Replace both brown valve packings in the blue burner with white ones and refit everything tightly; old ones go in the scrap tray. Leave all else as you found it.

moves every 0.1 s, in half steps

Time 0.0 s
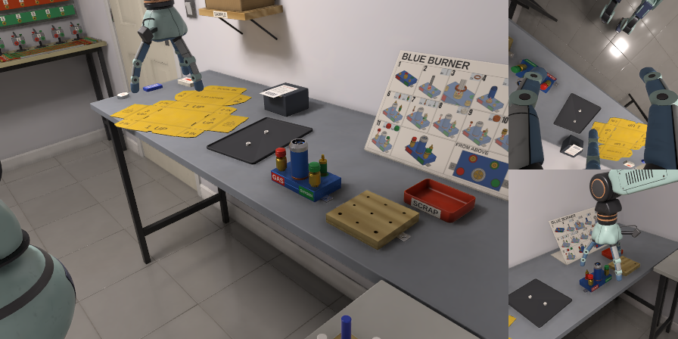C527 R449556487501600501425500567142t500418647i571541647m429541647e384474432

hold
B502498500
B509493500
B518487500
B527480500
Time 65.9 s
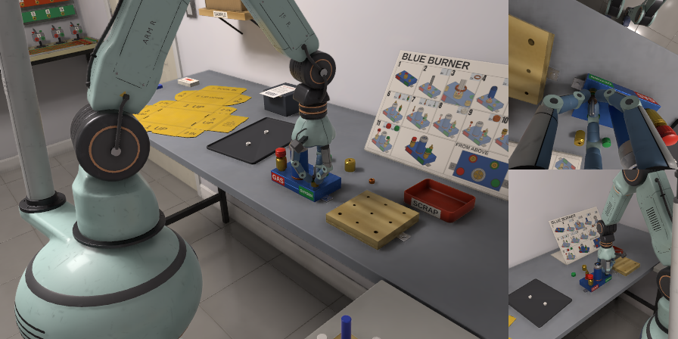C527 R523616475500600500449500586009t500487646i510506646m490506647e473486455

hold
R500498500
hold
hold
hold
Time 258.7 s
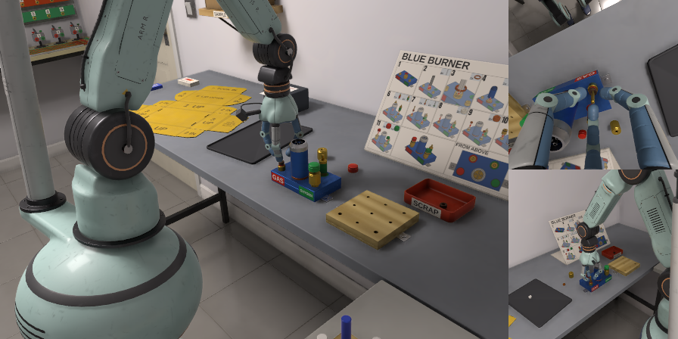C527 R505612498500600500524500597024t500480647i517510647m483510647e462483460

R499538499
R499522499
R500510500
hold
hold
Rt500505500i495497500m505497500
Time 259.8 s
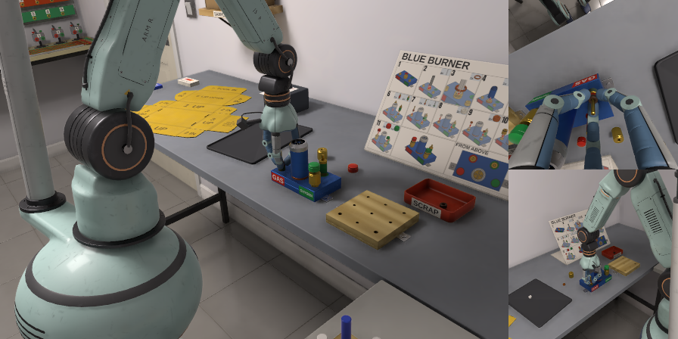C527 R505616498500600500524500597011t500486647i512507648m488507648e465485463

Rt500503498i495497497m506497497
Rt500506496i491495494m510494494
Rt500509495i488494492m512493492
hold
Ri489495494
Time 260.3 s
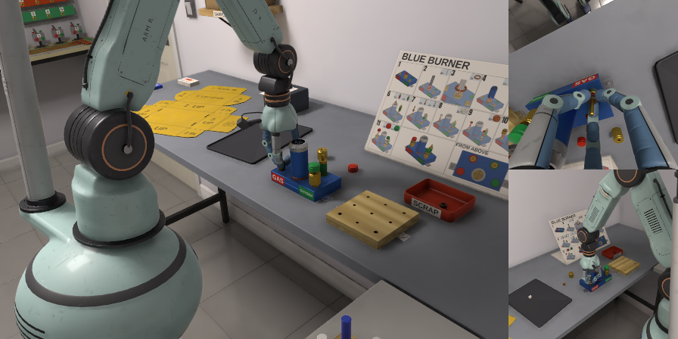C527 R505616498500600500524500597009t500487646i510505646m489506647e465485463

hold
hold
R500498500
hold
hold
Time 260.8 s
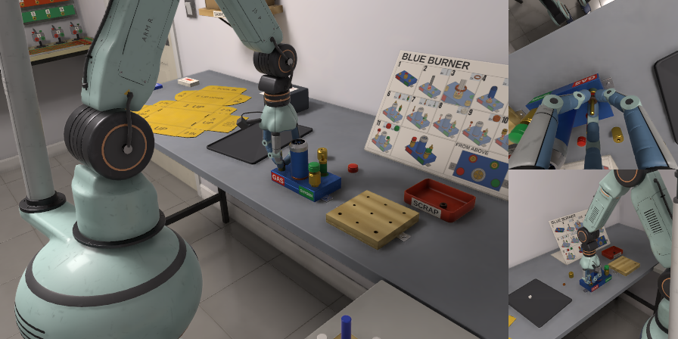C527 R505616498500600500524500597009t500487646i510505646m489506647e465485463

hold
hold
hold
R500498500
hold
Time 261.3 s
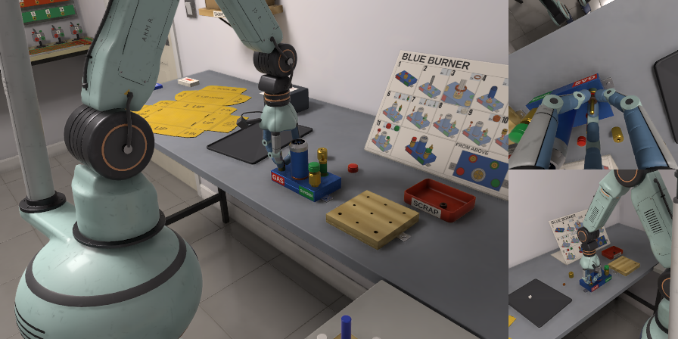C527 R505615498500600500524500597009t500487646i510505646m489506647e465485462

hold
hold
hold
R500498500
hold
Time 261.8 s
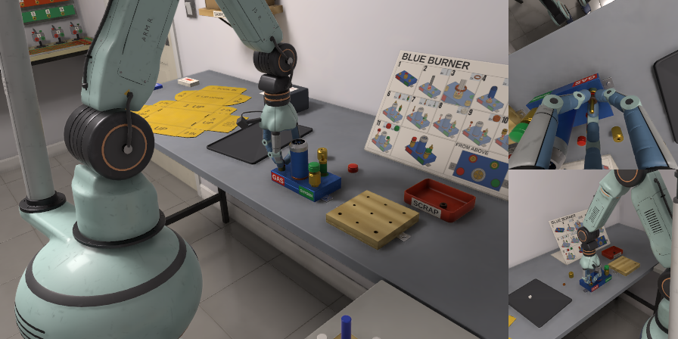C527 R505615498500600500524500597009t500487646i510505646m489506647e465485462

hold
hold
Ri490496495m511492493
hold
hold
R500498500
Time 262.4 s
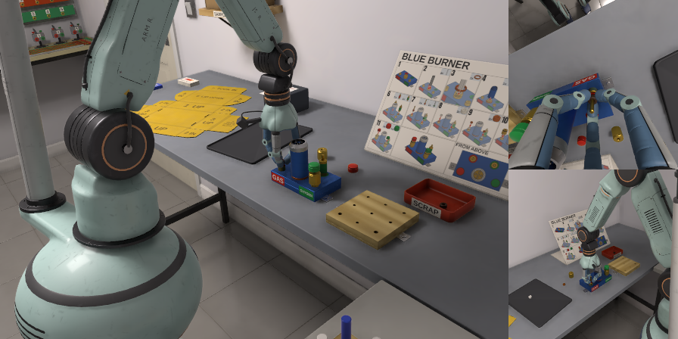C527 R505615498500600500524500597009t500487646i510506646m489505647e464485462

hold
hold
hold
hold
R500498500
hold
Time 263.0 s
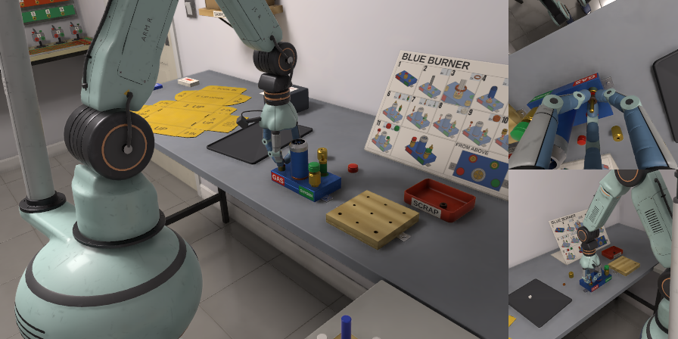C527 R505615498500600500524500597009t500487646i510506646m489505647e464485462

Rm512494493
hold
hold
hold
hold
R500498500
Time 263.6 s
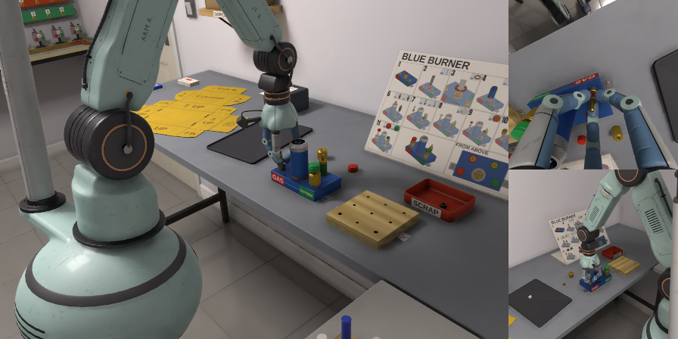C527 R505615498500600500524500597009t500487646i510506646m489506647e464485462

hold
hold
hold
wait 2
R500498500
hold
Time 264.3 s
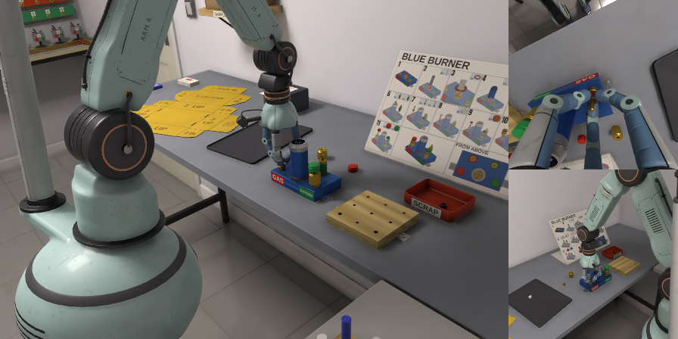C527 R505614498500600500524500597009t500487646i510506646m489506647e464484462

hold
hold
hold
hold
R500498500
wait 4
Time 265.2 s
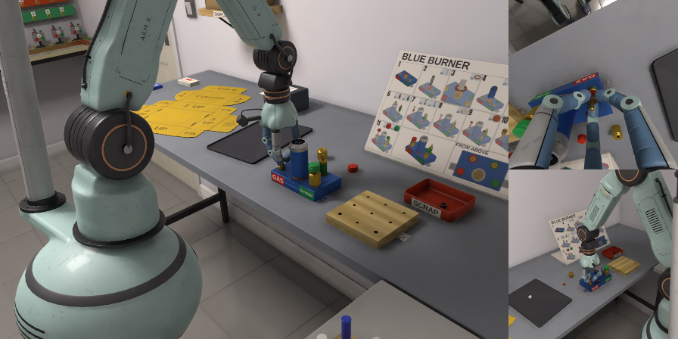C527 R505614498500600500524500597009t500487646i510506646m489506647e464484462

hold
R500498500
hold
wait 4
R500498500
hold
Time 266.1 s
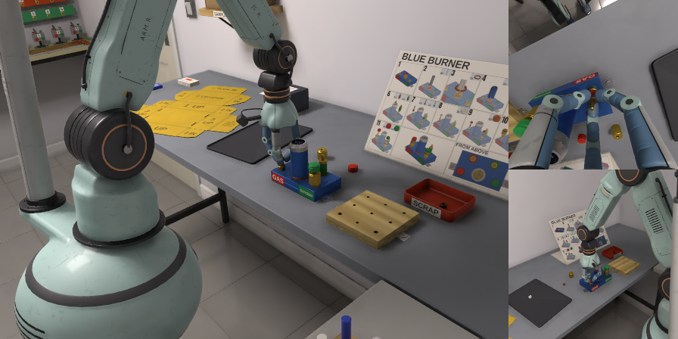C527 R505613498500600500524500597009t500487646i510506646m489506647e464484462

hold
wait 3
R500498500
hold
hold
hold
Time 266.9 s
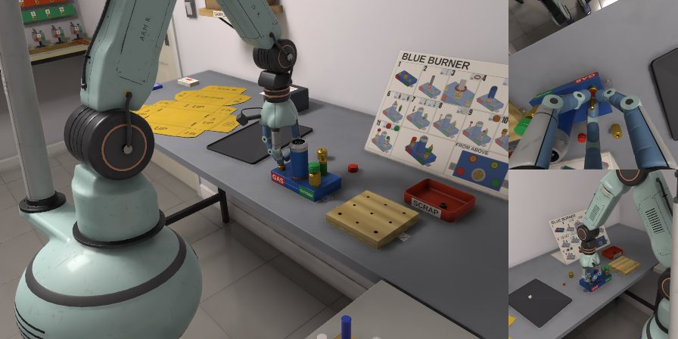C527 R505613498500600500524500597009t500487646i510506646m489506647e463484461

Rt499508496i491496495m512492492
hold
hold
hold
R500498500
